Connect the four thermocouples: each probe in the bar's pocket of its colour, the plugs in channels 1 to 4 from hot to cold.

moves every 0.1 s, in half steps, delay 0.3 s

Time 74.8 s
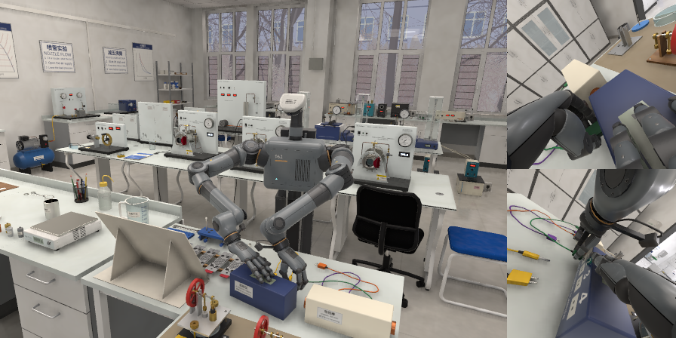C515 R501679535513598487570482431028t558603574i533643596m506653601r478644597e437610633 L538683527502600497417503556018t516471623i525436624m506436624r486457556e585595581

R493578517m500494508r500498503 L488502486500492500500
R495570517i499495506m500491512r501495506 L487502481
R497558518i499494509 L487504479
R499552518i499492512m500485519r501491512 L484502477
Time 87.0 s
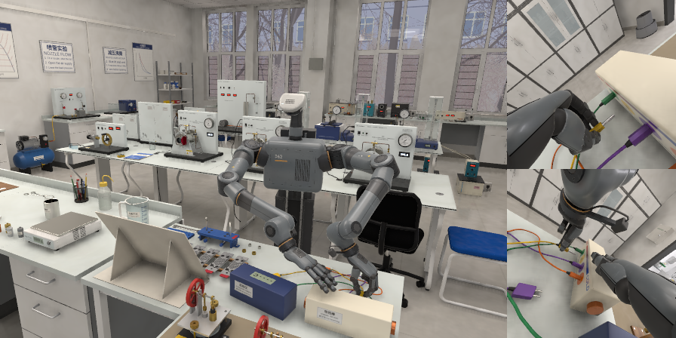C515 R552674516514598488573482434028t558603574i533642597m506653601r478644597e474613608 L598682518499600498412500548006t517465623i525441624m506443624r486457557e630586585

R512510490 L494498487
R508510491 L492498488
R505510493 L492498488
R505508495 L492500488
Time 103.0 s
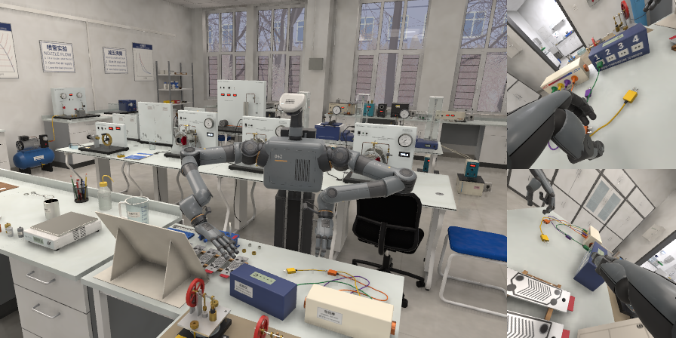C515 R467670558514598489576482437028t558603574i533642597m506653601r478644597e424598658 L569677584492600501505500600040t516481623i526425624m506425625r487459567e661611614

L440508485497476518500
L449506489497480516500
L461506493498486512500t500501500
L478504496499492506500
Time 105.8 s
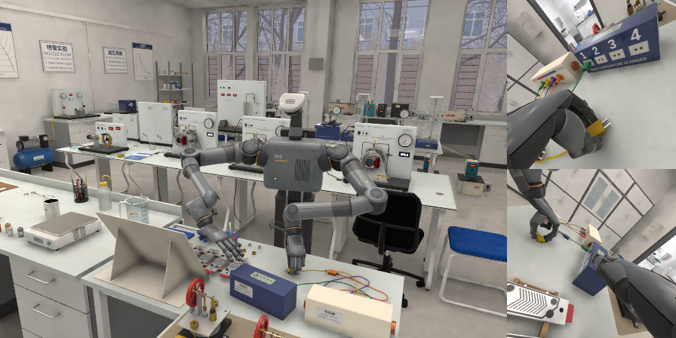C515 R474671555513599489574483434028t558603574i533642597m506653601r478644597e424598656 L542692572497600500478499598023t517473624i525433625m506433624r487460567e626623590

R522502490500504500500 L517450509500502500500t505459481i499518492m500516492
R520502491 L523422510t506457479i498521491m500518491r500500497
R517500495 L525404509i498523490m500520490r500500497
R509500497e501494494 L524396502502494500500r500500497
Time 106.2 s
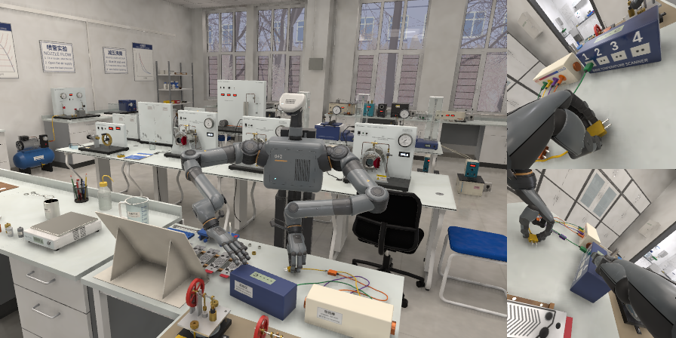C515 R480672552513598488571483431028t558603574i533642597m506653601r478644597e426600651 L544686573497600500479500598019t517471623i525436625m506435624r487460565e628618589

L517396495502490500500r500500497
L509396481500484500500r500500497e499436486
L501400470500478498500e482422478
L491414458500472498500r500499497e470426476
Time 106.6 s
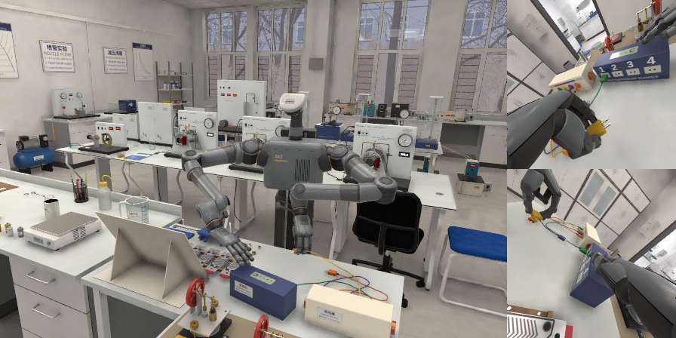C515 R483672551512598488570483431028t558603574i533642597m506653601r478644597e426599650 L549664573496600500475499597018t516470623i525436625m506435624r487460561e634608588

R500502500500502500500 L486434453500470500500e463436479
L491464470500480500500e476464488
Lr500499499e491488494
hold
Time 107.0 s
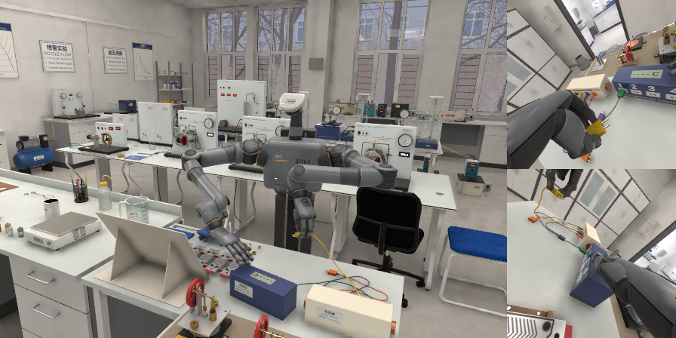C515 R482673551512598488570483431028t558603574i533642597m506653601r478644597e426599650 L548646565497600499457499590018t516470623i525436625m506435624r487459558e628592584

L502500500
hold
hold
Re500500500 L486506475500484500500e473488491
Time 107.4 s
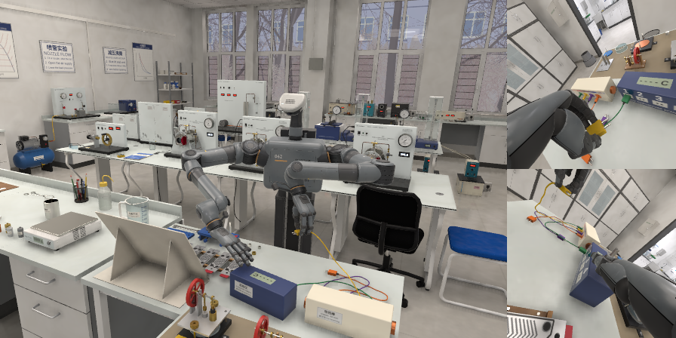C515 R483673551512598488570483431028t558603574i533642597m506653601r478644597e426599650 L548645564497600499454499589018t516470623i525436625m506435624r487458557e627590583

L474514453500468500500e446474484
L469526446500464500500e434476484
L468542450500466500500e433494486
L475568461500470500500e439518489
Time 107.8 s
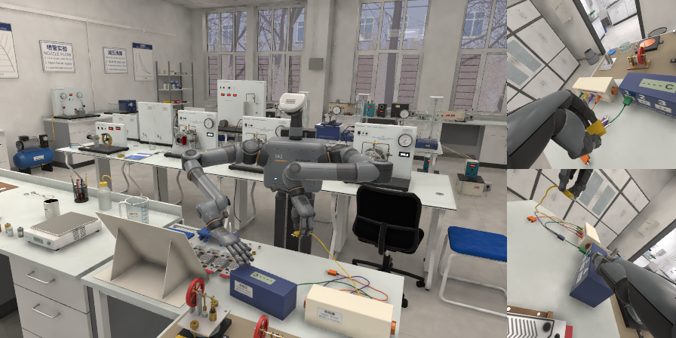C515 R483672551512598488570483431028t558603574i533642597m506653601r478644597e426600650 L545646558497600499444500583018t516470623i525436625m506435624r487458557e621588582

L484592477500476502500
L488602488500482502500
L489594492500486500500
L492580497500488500500
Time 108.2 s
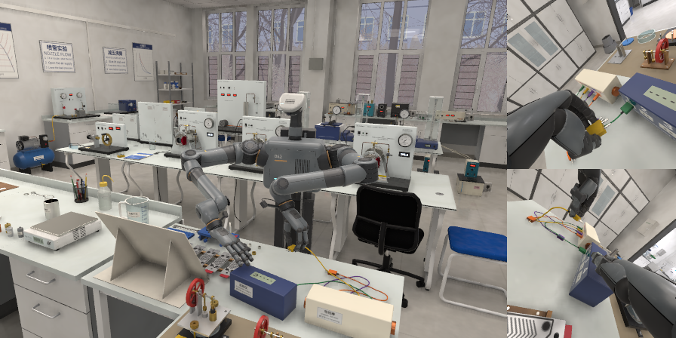C515 R482673551512598488570483430028t558603574i533642597m506653601r478644597e426599650 L540661550498600499426499568018t516470623i525436625m506435624r487458557e607591579

L494558499498492502500
L496532499498496502500
L500510500
L502502500500500500500
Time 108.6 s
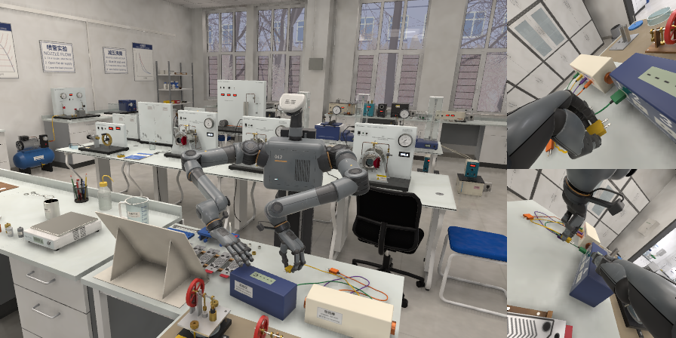C515 R482673551512598488570483431028t558603574i533642597m506653601r478644597e426599650 L538677548498600499421499561018t516470623i525436625m506435624r487458557e602599579

hold
hold
hold
R503500496 L492502488500498500500
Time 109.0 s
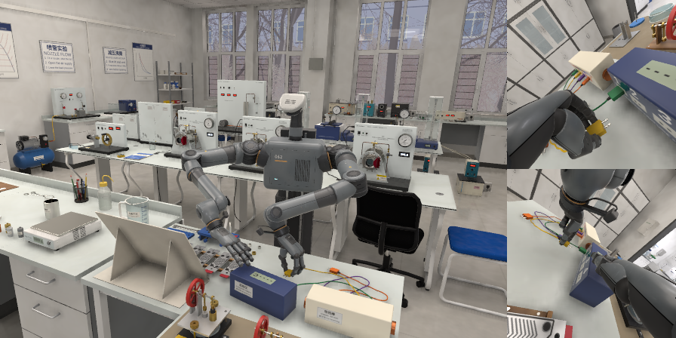C515 R483673551512598488570483431028t558603574i533642597m506653601r478644597e426599650 L538680548498600498420499560018t516470623i525436625m506435624r487458557e600602580

R507502493 L482506476498496498500
R512504490 L477508469498496498500
R513506486 L475508467498496498500
R515506484 L477508469498496498500
R519508485 L480506474498496500500
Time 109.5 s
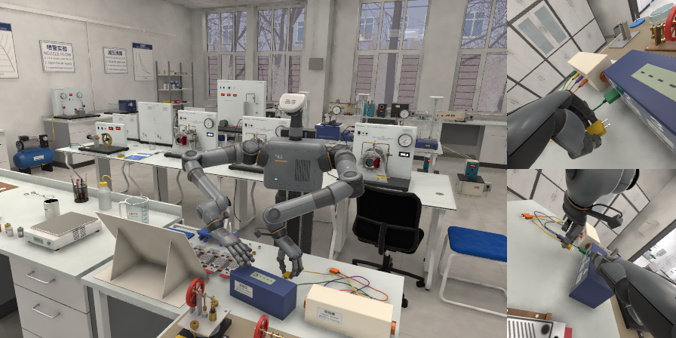C515 R484673550512598488570483431028t558603574i533642597m506653601r478644597e427600648 L535681544499600498419501558018t516470623i525436625m506435624r487458557e595603580

R517510485 L485502479
R515510486500502500500 L489500484
R512510488 L492500488500500500500
R512510492 L492500490
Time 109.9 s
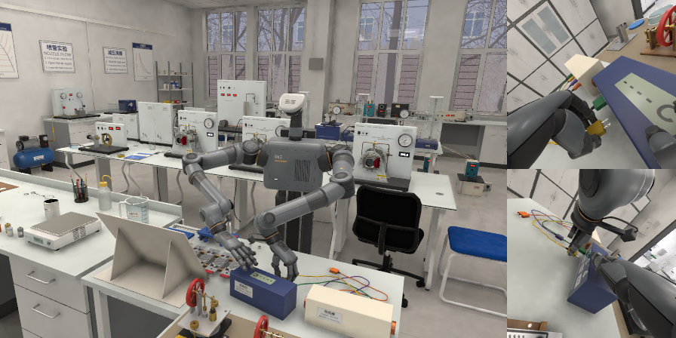C515 R488675546513598488570483431028t558603574i533642597m506653601r478644597e429603644 L530683538500600497417502556018t516470623i525436625m506435624r487458557e588604581

R507510493 L494498491
R505510495 L495498493
R505508497 L495500493
R505506497 L495500493
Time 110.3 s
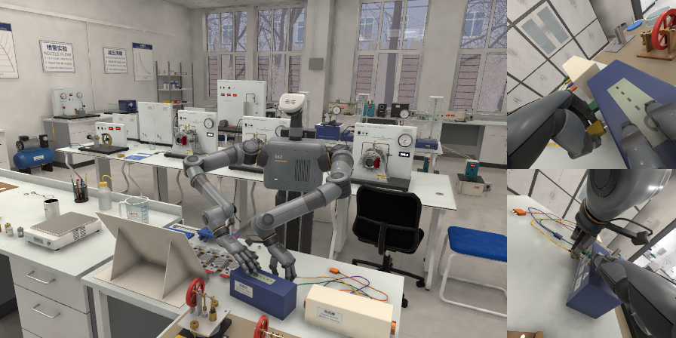C515 R490677544512598488569483430028t558603574i533642597m506653601r478644597e430605642 L528683535500600497417502556018t516470623i525436625m506435624r487458557e585604582

Rm500500501 L497500495
Rm500499501 L495500493t508459480r500499499
Rm500499501
hold
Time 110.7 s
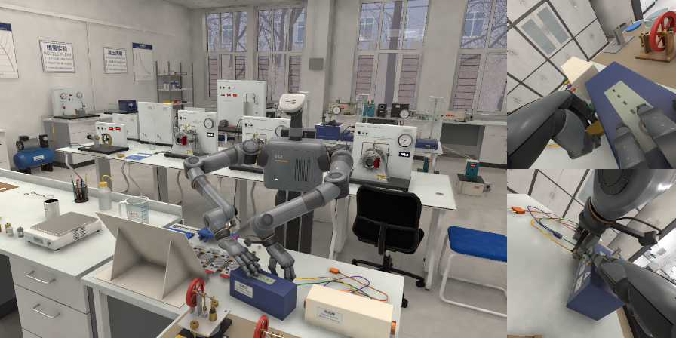C515 R491679543512598488569482430028t558603574i533642597m506653601r478644597e431606641 L528683534500600497417502556018t516470623i525436625m506435624r487458557e584605582

hold
R495528503
R493552507m500499502 L496500497
R492568513i500499501m500498503 L493500493500496500500
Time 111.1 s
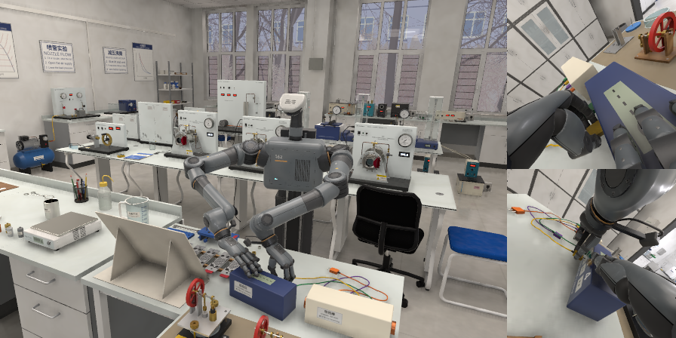C515 R491679543512598488569482430028t558603574i533642597m506653601r478644597e431606641 L527683534500600497417502556018t516470623i525436625m506435624r486457556e583605583

R493578515m500494508r500497504 L490502486500492500500
R495568517i499495506m500493510r501494508 L487502481
R496558520m500492512r501491512 L485502479500498502500
R498552520i499491512m500485519r501490514 L484502479
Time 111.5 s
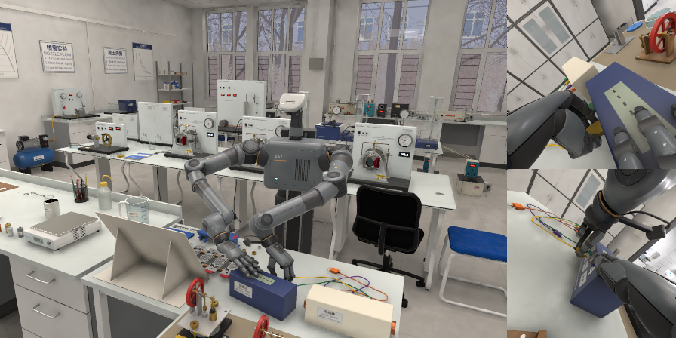C515 R490684543516597481568476431036t558603574i534649587m506661591r477650589e431609642 L527682534501600497416502554018t517470623i525436625m506435624r486457556e582605583

R498550522i499489515m500487518r501489516 L482500478
R500550524i498488516m500482522r501488517 L480500478
Ri498487517m500481523r501489515 L478500476t508459479
R498552524i498486517m500480524r501488515 L479500480
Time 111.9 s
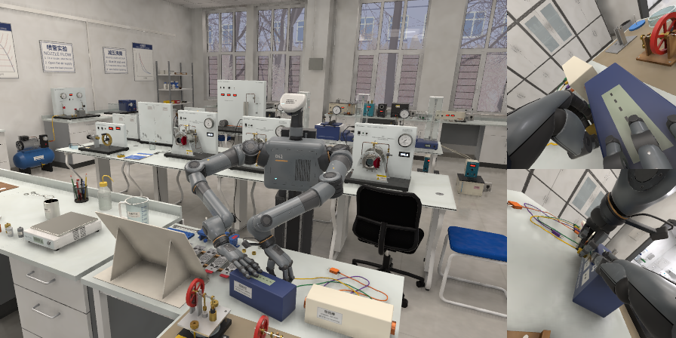C515 R491685543518596479566472430037t558603574i534651584m506662588r477652586e431611643 L526683532501600498415502552018t515470623i525436625m506435624r486457556e578605584

R496552524i498486517m500479523r502487516 L482500485498502502500
R495536517i498486517m500478523r502487516e507490481 L486500489
R494514511i498486517m500478523r502487515e506482481 L489500494498504502500
R495486505i498486515m500479521r502487514e501470484 L494500501498506502500
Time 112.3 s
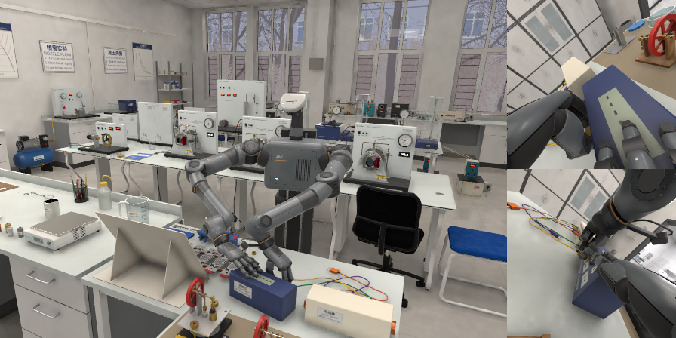C515 R491684543518596478565472430034t558603574i534648589m506659593r478649591e431611644 L525683530501600498414502551018t511469622i525436625m506434624r486457556e574606586

R496462501i498486513m500481518r501489511 L497500506500506500500
R494472499i499488510r501491507
R496490499i500499501m500488509r500496501 L495498503
R500500500i501507494m500492505r500505495 L497498504
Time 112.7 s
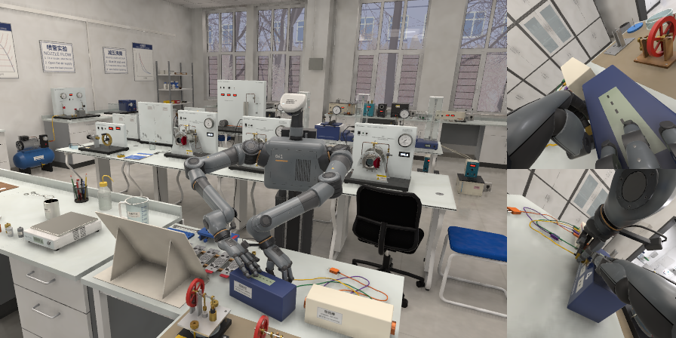C515 R491677543515598484568478430020t558603574i532634605m506645610r479635607e430605643 L525683530501600497416502554018t513469623i525436625m506434624r486457556e578605584

Ri501510491m500495504r499507493
Ri501508493m500498502r499508492 Lt508460480
Ri501506493m500499501r499507493 L498500502500500500500 B500500500
Rm500501499r499506493
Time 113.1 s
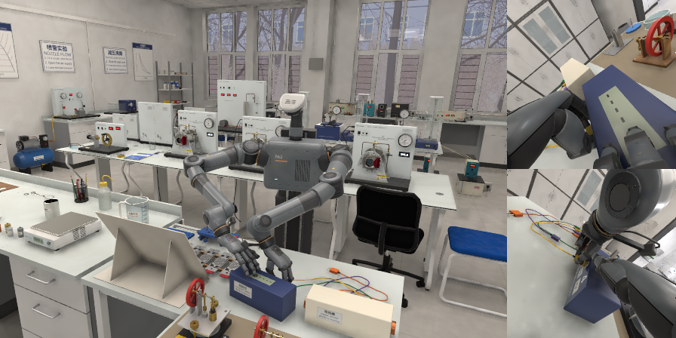C515 R491675543513598486569481430018t558603574i532634605m506639614r479634608e430604642 L525683531501600497416502554018t514469623i525436625m506434624r486457556e578605584

Ri500503497m500502498
Ri500503497m500503497 L498500502
Rm500503497r500501499 Lt506465484i498520492m500518492
R492496509i500502498m500504496 Lt502484495i499509497m500508497
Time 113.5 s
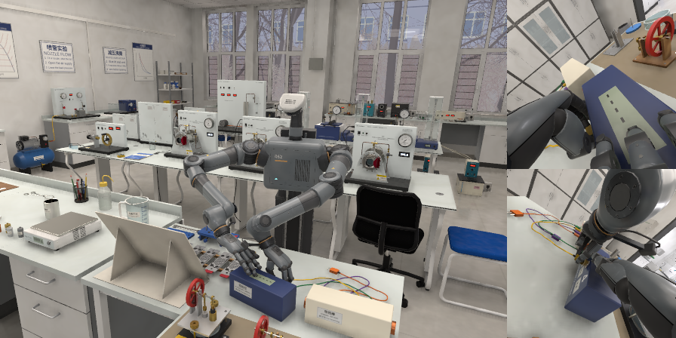C515 R490676543513598487569482430022t558603574i533641599m506643612r478643598e430604642 L525683530501600497416503554018t513469623i525436625m506434624r486457556e578605584

R480490521m500505496 Lt500501500i500499500m500500501
R470484533m500507493 Lt500501500i500499500m500499500
R463482538 Lt500501500i500499500m500499500
R473488528i500499501 Lt500502500i500498500m500498499e498490500
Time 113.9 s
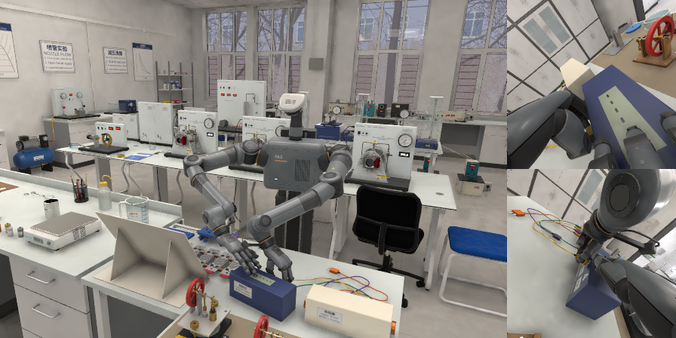C515 R488675545512598488569483430026t558603574i533644596m506648607r478644597e429603644 L525683530501600497416502554020t513471623i525435625m506433625r486457556e578605584

R490496510i500499501 Lt500505500i500496500m500496500e494480499
Ri500499501 Lt502508500i501493499m500493499r500501504e490474500
Lt503506501m500493500r500501505e487470502
L500498498i500498500m500493500r500501505e485470503
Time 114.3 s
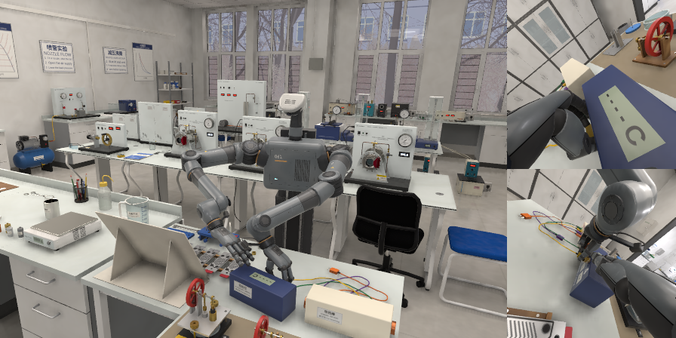C515 R483672551512598487569482430029t558603574i533643596m506653602r478644597e426600650 L525683531501600497416502554026t513473623i526431625m506430625r486457556e577603584

R497498506 L504490501m500493500r500501505e496468501
R487492514 L507470507500502502500t501500500m500495500r500501505e516466491
R482490519 L518452515499508504500m500502501r500501504
R490494512 L538448525497520508500m500506501r500501503
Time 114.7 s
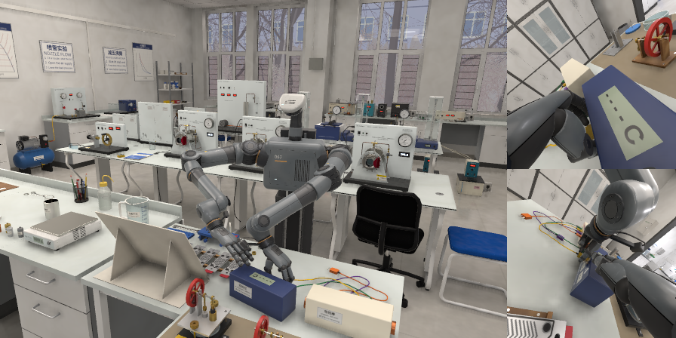C515 R482672551512598488569483430028t558603574i533643596m506653602r478644597e426599650 L525682531501600496416503554038t516479624i526427625m506423624r487458562e575596584

L557454531494532511500
L571470533494540513500
L575484534493546515500
L575492536491548515500
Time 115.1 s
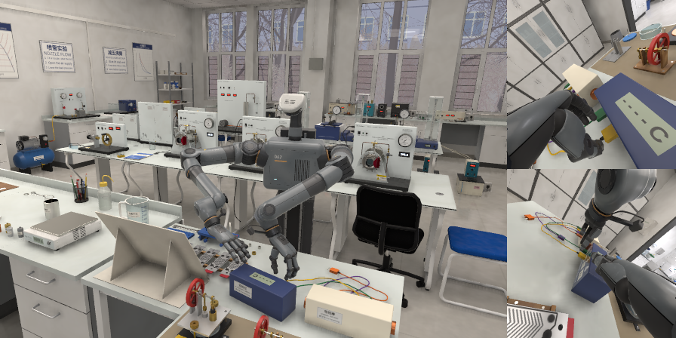C515 R480671554512598488569483430028t558603574i533643596m506653602r478644597e425598653 L532671535495600493425500566036t516479624i526427625m506426625r487460566e592583580

L575492536491548515500
L575492536491548517500
L575494536493548517500
L575496534495548517500
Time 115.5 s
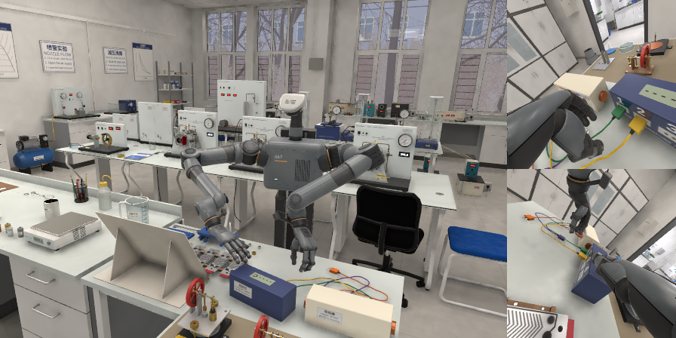C515 R480671554512598488569483430028t558603574i533643596m506653602r478644597e425598653 L547669541482598491449499586035t516479624i526427625m506427625r487460567e613575581

L576502532495546517500
L576512530499546518500
L574518530503548517500e563486570
L563520524505542517500e525470541
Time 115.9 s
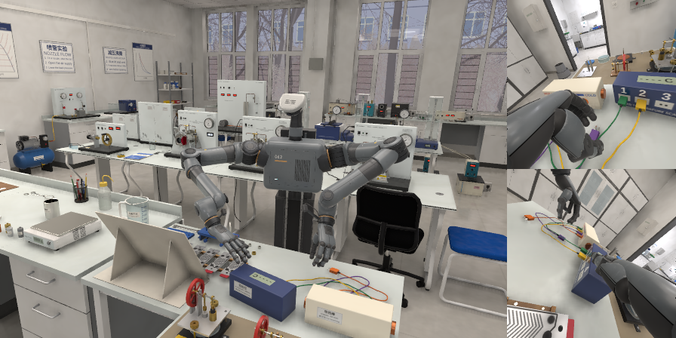C515 R480671554512598488569483430028t558603574i533643596m506653602r478644597e425598653 L565668550465594496488500599035t516479624i526427625m506427625r487460567e647570599

L554518516503536517500e490460510
L549516513504532513500e476462496
L540514513504526509500e492482501
L534512512505522507500e507504505
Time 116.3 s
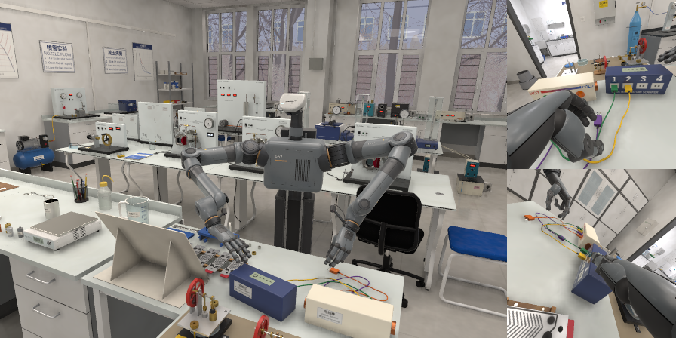C515 R480671554512598488569483430028t558603574i533643596m506653602r478644597e425598653 L579672556454588512521498598035t516479624i526427625m506427625r487460567e654565609

L532512512503520507500e508510503
L531512510503520507500
L540516513504526509500
L555522520504536513500
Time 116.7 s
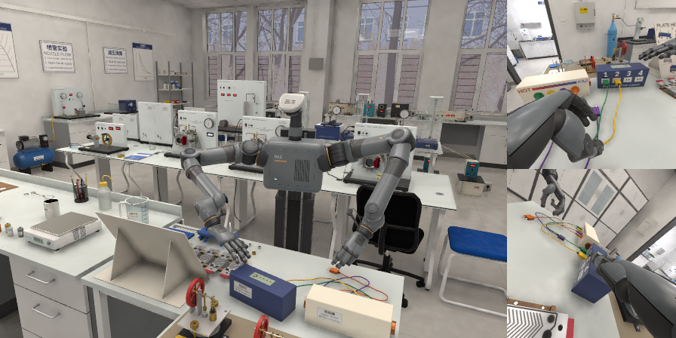C515 R480671554512598488569483430028t558603574i533643596m506653602r478644597e425598653 L586674560452585523539498592035t516479624i526427625m506427625r487460567e654564610

L561524521505538515500
L553518520504534513500e494528479
L534510512503524509500
L511504504
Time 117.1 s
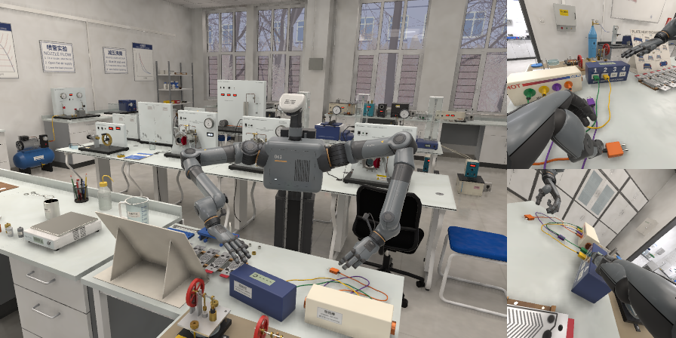C515 R480671554512598488569483430028t558603574i533643596m506653602r478644597e425598653 L597679564452579538560499580035t516479624i526427625m506427625r487460567e656569608

L500502502
hold
hold
hold
